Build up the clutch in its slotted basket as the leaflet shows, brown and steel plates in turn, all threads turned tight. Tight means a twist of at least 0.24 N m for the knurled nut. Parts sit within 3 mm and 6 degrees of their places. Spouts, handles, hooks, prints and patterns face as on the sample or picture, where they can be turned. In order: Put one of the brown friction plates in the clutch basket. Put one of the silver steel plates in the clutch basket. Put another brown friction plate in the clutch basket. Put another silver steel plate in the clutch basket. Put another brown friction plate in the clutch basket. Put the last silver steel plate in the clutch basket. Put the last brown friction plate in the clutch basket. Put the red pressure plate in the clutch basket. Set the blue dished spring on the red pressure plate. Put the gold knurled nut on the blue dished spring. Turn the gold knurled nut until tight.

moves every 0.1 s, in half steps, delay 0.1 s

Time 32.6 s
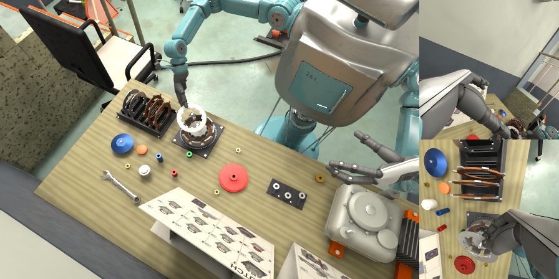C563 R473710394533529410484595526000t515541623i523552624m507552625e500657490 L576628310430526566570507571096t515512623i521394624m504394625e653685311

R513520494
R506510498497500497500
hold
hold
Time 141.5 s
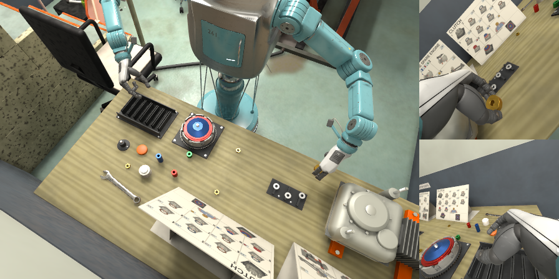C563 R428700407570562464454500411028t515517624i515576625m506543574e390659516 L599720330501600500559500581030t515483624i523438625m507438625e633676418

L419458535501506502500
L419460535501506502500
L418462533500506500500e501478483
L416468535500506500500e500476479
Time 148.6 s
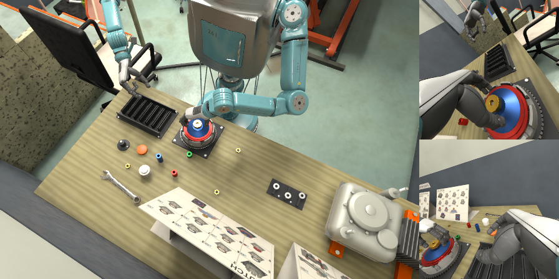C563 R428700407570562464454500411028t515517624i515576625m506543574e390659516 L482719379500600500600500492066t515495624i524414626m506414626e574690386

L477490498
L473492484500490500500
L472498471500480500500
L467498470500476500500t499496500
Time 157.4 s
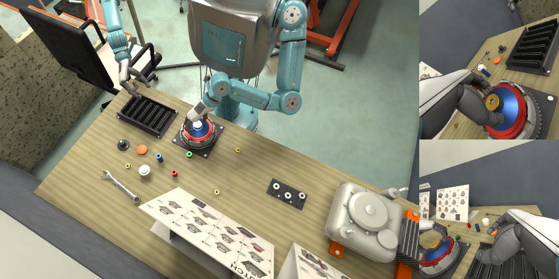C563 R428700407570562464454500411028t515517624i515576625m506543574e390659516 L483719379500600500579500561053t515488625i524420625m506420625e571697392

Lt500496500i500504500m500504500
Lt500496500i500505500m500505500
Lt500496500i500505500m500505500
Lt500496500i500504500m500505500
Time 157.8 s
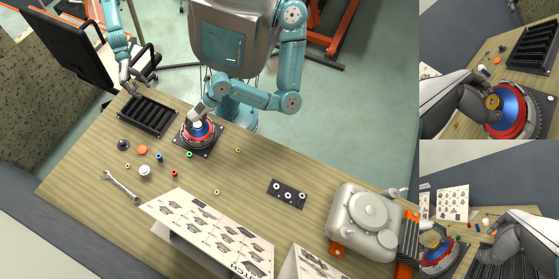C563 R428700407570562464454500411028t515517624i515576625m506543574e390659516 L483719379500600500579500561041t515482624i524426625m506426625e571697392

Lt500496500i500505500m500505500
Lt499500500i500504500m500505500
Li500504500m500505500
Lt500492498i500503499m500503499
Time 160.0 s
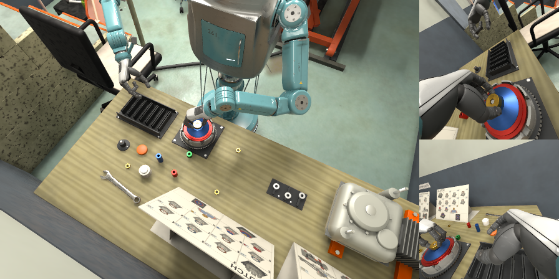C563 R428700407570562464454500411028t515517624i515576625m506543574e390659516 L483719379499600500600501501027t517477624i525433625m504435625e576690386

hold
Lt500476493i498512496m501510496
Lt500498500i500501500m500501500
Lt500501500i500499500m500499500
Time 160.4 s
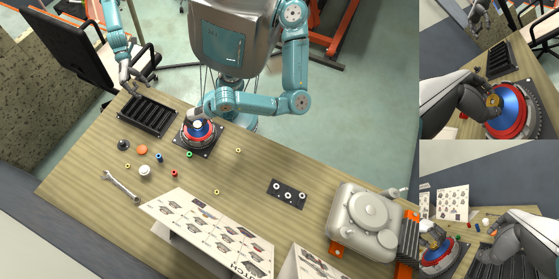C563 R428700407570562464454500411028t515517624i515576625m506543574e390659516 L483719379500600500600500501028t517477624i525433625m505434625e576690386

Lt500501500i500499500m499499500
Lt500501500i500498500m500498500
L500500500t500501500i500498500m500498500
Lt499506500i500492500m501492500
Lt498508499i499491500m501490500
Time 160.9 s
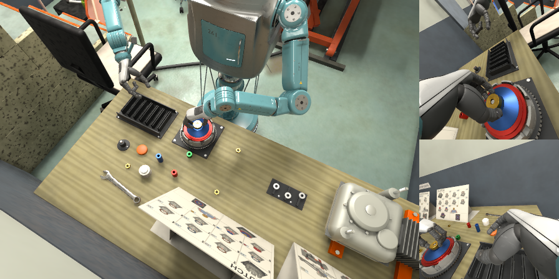C563 R428700407570562464454500411028t515517624i515576625m506543574e390659516 L483719379500600500600500501035t517480624i525429625m504431625e576690386

Lt498505500
Lm501496500
Lt499499500m501498500
hold
hold
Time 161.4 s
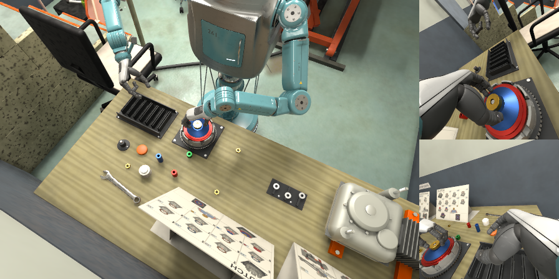C563 R428700407570562464454500411028t515517624i515576625m506543574e390659516 L483719379500600500600500501050t515486624i524421625m506421625e576690386

hold
L500500500500464500500
L500502500500428500500
L500500500500414500500
L500498500500418500500
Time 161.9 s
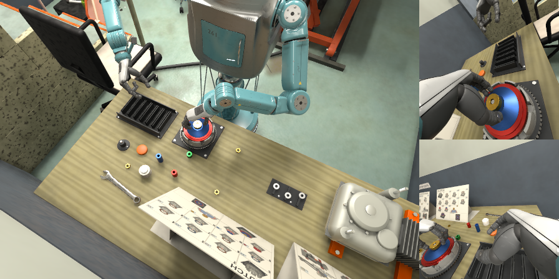C563 R428700407570562464454500411028t515517624i515576625m506543574e390659516 L483719379500600500597500525049t515485624i524421625m506421625e576692388

L500500500500446500500
L498500501
hold
Lt500497500i500503500m500503500
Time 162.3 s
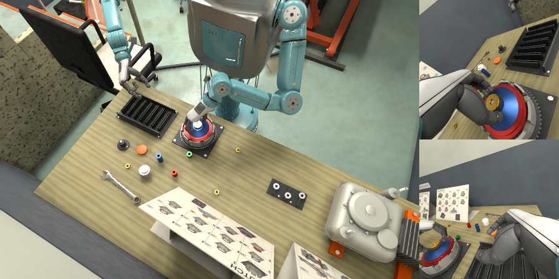C563 R428700407570562464454500411028t515517624i515576625m506543574e390659516 L483719379500600500579500561049t515485624i524421625m506421625e571697391

L500500500500500500500t500495500i500505500m500505500
Lt500495500i500505500m500505500
Lt500496500i500505500m500505500
Lt500496500i500505500m500505500
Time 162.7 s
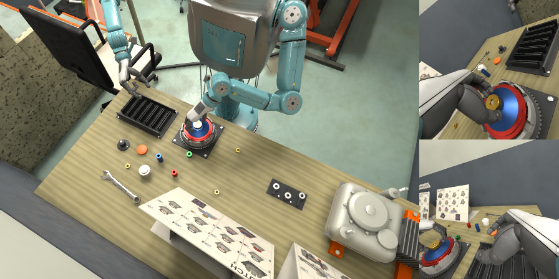C563 R428700407570562464454500411028t515517624i515576625m506543574e390659516 L483719379500600500579500561041t515482624i524425626m506425625e571697391

Li500505500m500505500
Lt500502500i500505500m500505500
Lt500502500i500506500m500505500
Li500506500m500505500
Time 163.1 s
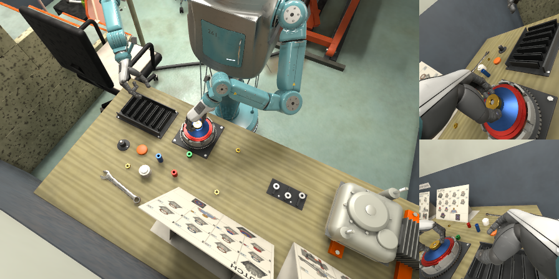C563 R428700407570562464454500411028t515517624i515576625m506543574e390659516 L483719379500600500580500561034t515480624i524431626m506431625e571697391

Lt501491499i499504499m500503499
Lt502474494i498511496m500510496
Lt504461486i497518493m499516492
Lt504459484i497520492m499518491
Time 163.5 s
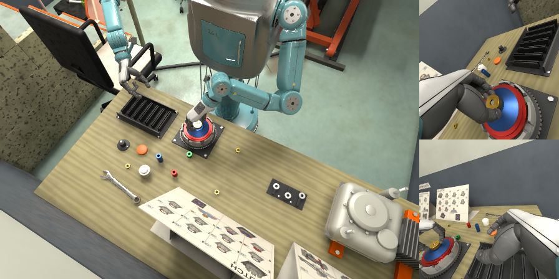C563 R428700407570562464454500411028t515517624i515576625m506543574e390659516 L483719379500600500580500561030t515479624i523434625m506434625e571697391

L500500500t505459484i497522492m499520491
L500500500500502500500t504465488i498519493m500517493
L500500500500516500500t503471491i499517495m500514495
L500500500500532500500
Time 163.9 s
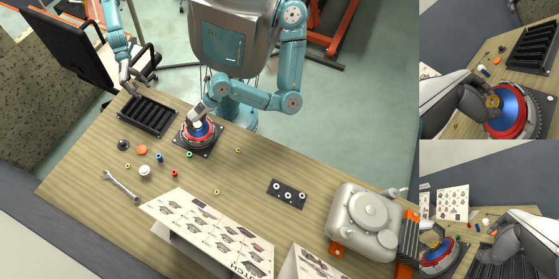C563 R428700407570562464454500411028t515517624i515576625m506543574e390659516 L483719379500600500581500559029t515478624i523434625m506435625e571697391

L500500500500540500500i498516495m500514494
L500500500500542500500
L500500500500542500500
L500500500500542500500
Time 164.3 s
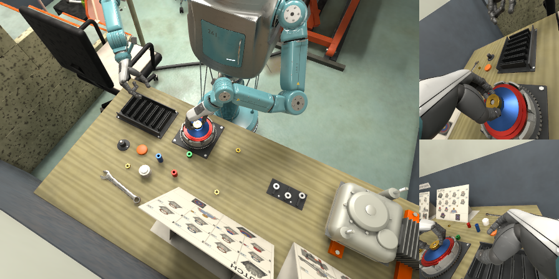C563 R428700407570562464454500411028t515517624i515576625m506543574e390659516 L483719379500600500594500534029t515478624i524434625m506434625e575694389

L500500500500542500500
L500500500500540500500
L502500499500524500500
hold
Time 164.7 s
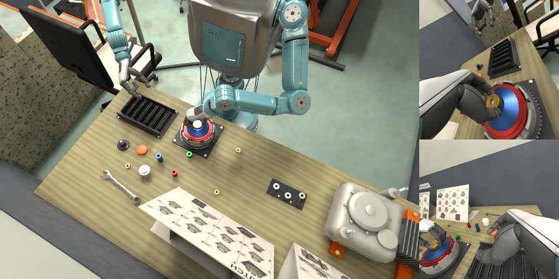C563 R428700407570562464454500411028t515517624i515576625m506543574e390659516 L483719379500600500600500505029t515478624i524434626m506434625e576690386

hold
L502500499500500500500t501476493i498513496m499511495
Lt500492499i499505499m500504499
Lt500501500i500499500m500499500
Lt500501500i500499500
Lt500501500i500498500m500499500
Lt500502500i500498500m500498500
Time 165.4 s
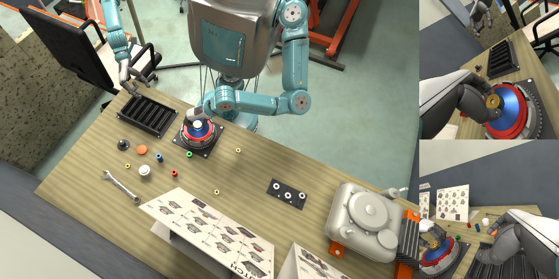C563 R428700407570562464454500411028t515517624i515576625m506543574e390659516 L483719379500600500600500504033t516480624i524432626m506432626e576690386

Lt500505500i500494500m500494500
Lt500508500i500490500m500488500
Lt500504500m500491500
L498500501
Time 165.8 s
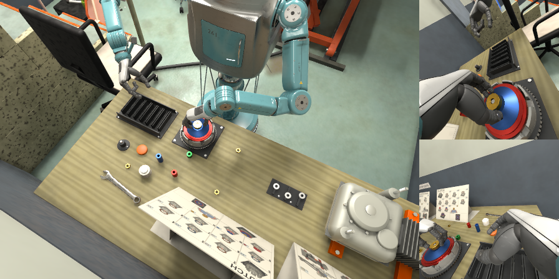C563 R428700407570562464454500411028t515517624i515576625m506543574e390659516 L483719378500600500600500504047t516486624i524423626m506423626e576690386

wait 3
Li500501500
hold
hold
L500500500500466500500
L500502500500432500500
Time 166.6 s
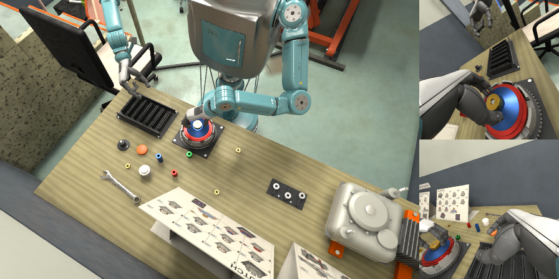C563 R428700407570562464454500411028t515517624i515576625m506543574e390659516 L483719379500600500600500504050t516486624i524421626m506421626e576690386

L501500502500418500500
L500500500500422500500
L500500500498450501500
L500500500498480501500
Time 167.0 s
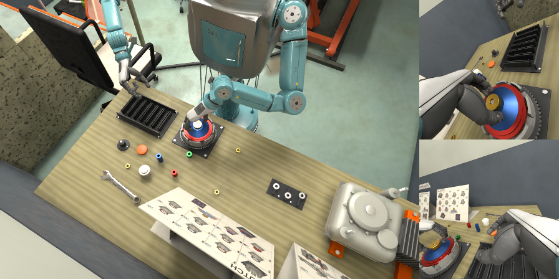C563 R428700407570562464454500411028t515517624i515576625m506543574e390659516 L483719379500600501584500554050t516486624i524421626m506421626e573695390

L500500500
Lt500497500i500504500m500503500
Lt500495500i500506500m500505500
Li500506500m500506500
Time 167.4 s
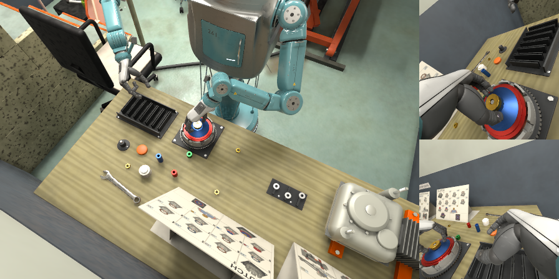C563 R428700407570562464454500411028t515517624i515576625m506543574e390659516 L483719379499600500579500561048t516485624i524422626m506422626e571697391

Lt499495500i500507500m500506500
Lt499496500i500507500m500506500
Lt500496500i500507500m500506500
Lt500501500i500507500m500506500
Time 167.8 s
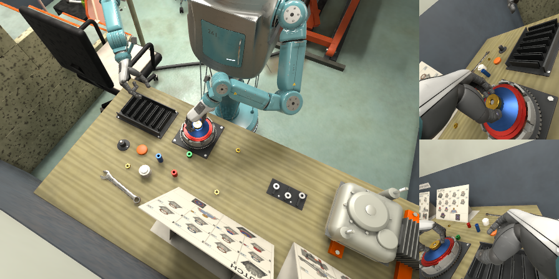C563 R428700407570562464454500411028t515517624i515576625m506543574e390659516 L483719379499600500579500561035t515480625i524431626m506429626e571696391

Li500502500m500506500
Lt500491498i499506498m500504498
Lt502473493i498513495m499510495
Lt504460485i497520492m499516492
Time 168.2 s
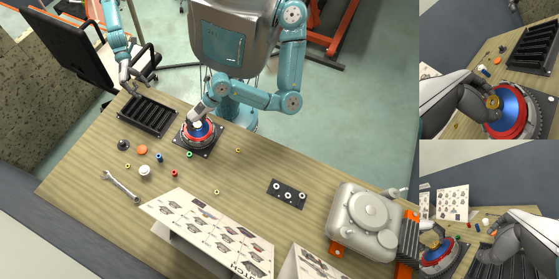C563 R428700407570562464454500411028t515517624i515576625m506543574e390659516 L483719378499600500579501561031t515480624i524434626m506434626e571696391

Lt504458483i497522491m499518491
Lt504458483i496523491m499519491
Lt504459483
L502498499500504500500
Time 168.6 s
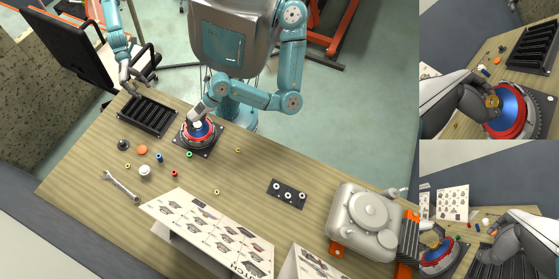C563 R428700407570562464454500411028t515517624i515576625m506543574e390659516 L483719379499600500579500561028t515477624i524435625m505434625e571697391

L502498499500518500500
L502498499500532500500
L500498497500540500500
L500498497500542500500
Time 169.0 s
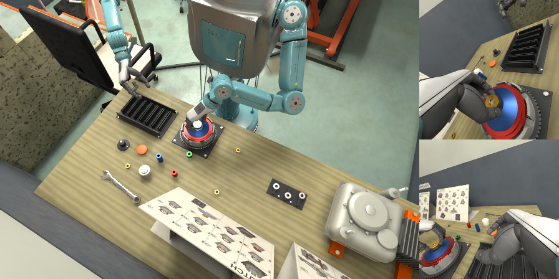C563 R428700407570562464454500411028t515517624i515576625m506543574e390659516 L483719379500600500588500547028t515477624i523435625m505434625e573695390

L500498497500542500500
L502498496500542500500
L500498497500542500500
L500498497498540501500
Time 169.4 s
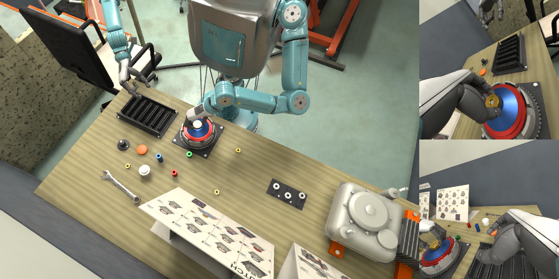C563 R428700407570562464454500411028t515517624i515576625m506543574e390659516 L483719379500600501598500519028t516477624i523435625m505434625e576692387

L502498496498526501500
hold
hold
Lt502459483
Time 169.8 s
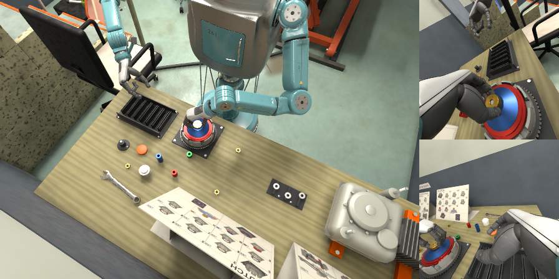C563 R428700407570562464454500411028t515517624i515576625m506543574e390659516 L483719379500600500600500504028t516477624i523434626m505434625e576690386

hold
Lt500478494i499512496m501510496
Lt501500500i500501500m500501500
Lt500501500i500499500m500499500
Lt500501500i499499500m499499500
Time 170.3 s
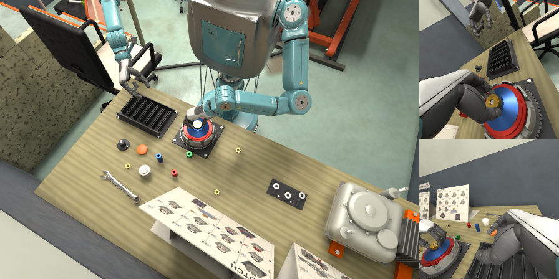C563 R428700407570562464454500411028t515517624i515576625m506543574e390659516 L483719379500600500600500504031t516479624i524433626m505433625e576690386

Lt500501500i499498500m499498500
Lt500502500i499498500m500498500
Lt499506499i500492499m501492499
Lt499507500i500488499m501490500
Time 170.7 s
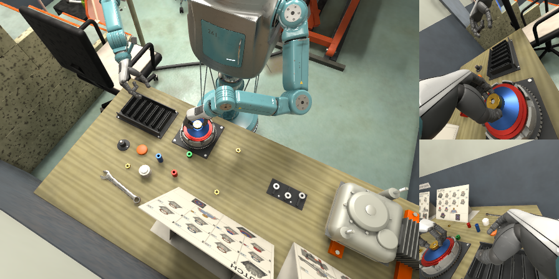C563 R428700407570562464454500411028t515517624i515576625m506543574e390659516 L483719378500600500600501504036t516481624i523430626m505430625e576689385

Lt499504500i501492500m501492500
hold
Lt500499500m501499500
hold
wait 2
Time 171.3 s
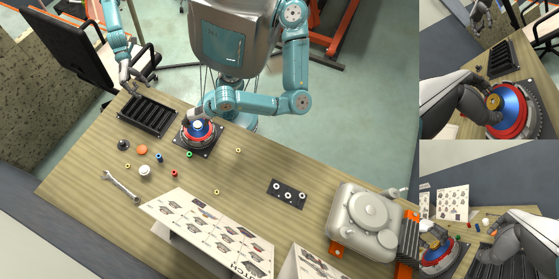C563 R428700407570562464454500411028t515517624i515576625m506543574e390659516 L483719378500600500600500504050t515486624i524421626m506421625e576689385

L498500501500466500500
L498502501502432499500
L500500500500418500500
L500500500500422500500
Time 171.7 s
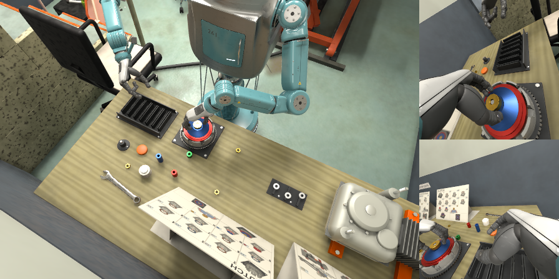C563 R428700407570562464454500411028t515517624i515576625m506543574e390659516 L483719379500600501594500534049t515485624i524421626m506421625e576692387

L500498500500448500500
hold
hold
Lt500497500i500503500m500503500
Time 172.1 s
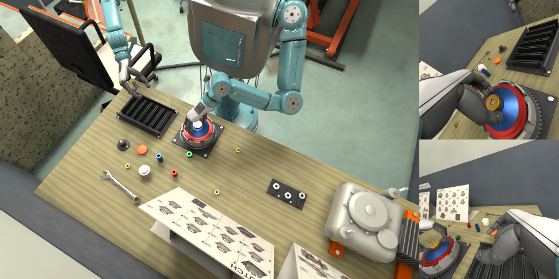C563 R428700407570562464454500411028t515517624i515576625m506543574e390659516 L483719378500600500579500561049t515485624i524421626m506421625e571696391

Lt500495500i500505500m500505500
Li500506500m500505500
Lt500496500i500506500m500505500
Lt500496500i500506500m500505500
